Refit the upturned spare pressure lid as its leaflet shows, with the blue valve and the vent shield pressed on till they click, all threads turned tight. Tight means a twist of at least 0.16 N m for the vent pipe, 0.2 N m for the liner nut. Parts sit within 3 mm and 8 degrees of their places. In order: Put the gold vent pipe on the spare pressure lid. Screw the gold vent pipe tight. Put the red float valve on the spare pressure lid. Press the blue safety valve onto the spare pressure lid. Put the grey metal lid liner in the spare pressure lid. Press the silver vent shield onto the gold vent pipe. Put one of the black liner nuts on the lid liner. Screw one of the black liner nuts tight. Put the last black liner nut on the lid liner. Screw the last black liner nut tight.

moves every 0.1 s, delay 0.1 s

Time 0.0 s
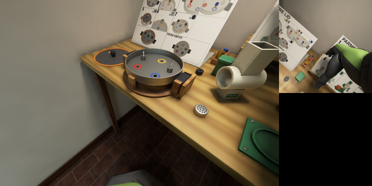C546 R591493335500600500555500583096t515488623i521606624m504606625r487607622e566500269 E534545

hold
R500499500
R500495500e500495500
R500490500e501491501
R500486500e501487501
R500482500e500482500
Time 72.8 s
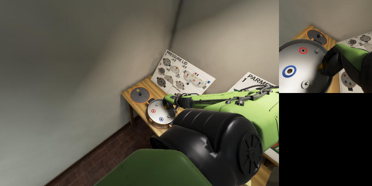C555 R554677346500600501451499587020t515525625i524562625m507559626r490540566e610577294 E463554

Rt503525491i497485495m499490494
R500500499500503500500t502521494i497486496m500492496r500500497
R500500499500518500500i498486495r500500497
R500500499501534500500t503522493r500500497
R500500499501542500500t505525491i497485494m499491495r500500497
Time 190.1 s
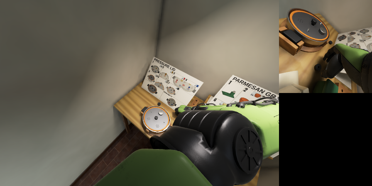C555 R582692333512599505423507564040t515520624i523574625m506575625r490540566e613580284 E463554

R500501499500502500500
R499502498499506501500
R499504497498509501500
R499506497499511502500
R500507497499511502500
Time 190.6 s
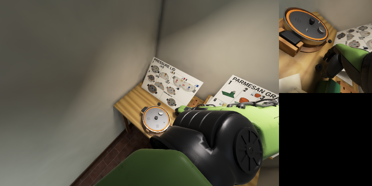C555 R582693332512599502428507569040t515520624i523574625m506575625r490540566e613581282 E463554

R500508498500511502500
R500509499500511502500
R500510500500511502500
R500510500500511502500
R500510500500511503500
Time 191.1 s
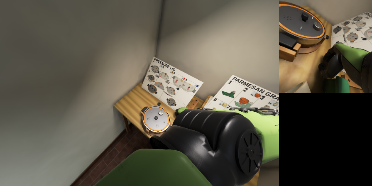C555 R582698331508600499444505582040t515520624i523574625m506575625r490540566e611588276 E463554

R500508500500508502500
R500505500500504501500
hold
hold
hold
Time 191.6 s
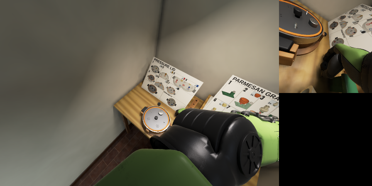C555 R582701331505600498454504589040t515520624i523574625m506575625r490540566e610592273 E463554

Rt500505500i500495500m500495500
hold
Rt500505500i500495500m500495500
Rt500504500i500495500m500495500
Rt500504500i500495500m500495500
Rt500504500i500495500m500495500
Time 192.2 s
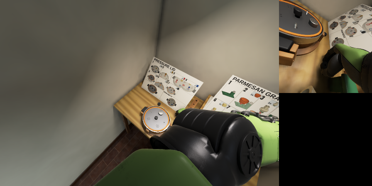C555 R582701331505600498454504588026t515526624i523566626m506567625r490540566e610592273 E463554

Rt500504500i500494500m500495500
Rt500499500i500499500m500495500
Rm500495500
Rt501508498i500496499m500498499r500500499
Rt501515496i499492498m500497498r500500497
